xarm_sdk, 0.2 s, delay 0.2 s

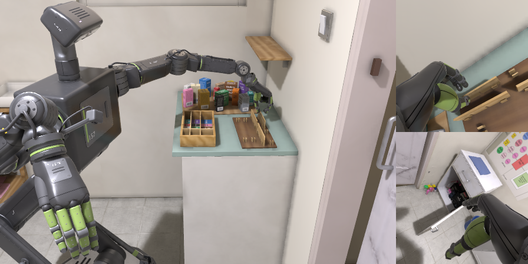R 318 -442 264, 0 -1 -100, 79 -62 0, 96, tips 15 -12 123, 21 106 124, 4 106 125, -13 107 122, -28 104 102. L 543 660 71, 0 0 -100, -95 -32 0, 17, tips 15 -31 125, 24 -63 126, 6 -62 125, -10 -40 66, -21 -39 60. Base. Camera 663 -855 708, -24 86 -45, 96 27 0
right.set_servo_cartesian([318.0, -441.7, 264.1, 180.0, 0.5, 52.0])
right.set_gripper_position(850)
right.move_thumb(15.0, -12.0, 123.1)
right.move_index(21.1, 105.6, 124.2)
right.move_middle(4.0, 106.3, 125.3)
right.move_ring(-12.5, 106.7, 121.6)
right.move_little(-28.1, 104.4, 102.2)
left.set_servo_cartesian([543.2, 659.6, 70.6, -179.9, -0.3, -71.5])
left.set_gripper_position(148)
left.move_thumb(14.7, -30.9, 124.9)
left.move_index(23.6, -62.7, 125.8)
left.move_middle(6.0, -62.4, 125.1)
left.move_ring(-9.6, -40.0, 66.1)
left.move_little(-21.0, -38.7, 59.8)
base.move(0.0, 0.0, 0.0)

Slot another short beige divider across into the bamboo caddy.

right.set_servo_cartesian([318.2, -441.8, 264.0, 180.0, 0.4, 52.0])
right.move_thumb(14.9, -12.0, 123.1)
left.set_servo_cartesian([541.7, 658.9, 46.3, -179.5, -0.1, -71.5])
left.set_gripper_position(152)
left.move_thumb(15.0, -30.3, 124.9)
left.move_index(23.7, -62.7, 125.8)
left.move_ring(-9.7, -40.0, 66.1)
left.move_little(-20.7, -38.7, 59.8)
base.move(0.0, 0.3, 0.0)
